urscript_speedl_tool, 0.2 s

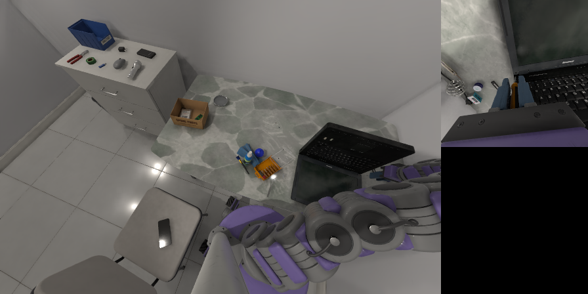R 743 694 188, 8 98 20, -93 1 36, 19. Base. Camera 796, 0 89 45, 100 0 0

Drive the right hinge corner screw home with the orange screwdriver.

speedl(in_tool([0.000, 0.000, 0.000, 0.00, 0.00, 0.00]), a=5)
rq_move(255)
set_base([0.000, 0.000, 0.00])
